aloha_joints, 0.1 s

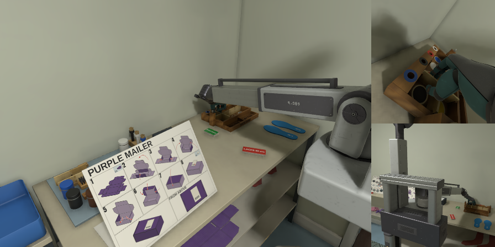R joints 11 76 286 -48 -68 89, 813 -279 44, 3 -16 -99, 10 -98 16, 25, tips 13 28 122, 21 68 123, 4 68 122, -9 31 78, -18 33 70. Torso joints 706. Base. Camera -48 777 675, 65 -60 -46, -68 -73 -2
[0.189, 1.330, 0.286, -0.836, -1.180, 1.556, 0.26, 0.013, 0.028, 0.122, 0.021, 0.068, 0.123, 0.004, 0.068, 0.122, -0.009, 0.031, 0.078, -0.018, 0.033, 0.070, 0.706, 0.000, 0.000, 0.000]

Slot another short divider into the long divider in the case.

[0.189, 1.337, 0.285, -0.834, -1.186, 1.550, 0.27, 0.013, 0.029, 0.121, 0.021, 0.068, 0.123, 0.004, 0.068, 0.123, -0.009, 0.031, 0.078, -0.018, 0.033, 0.070, 0.706, 0.000, 0.000, 0.000]
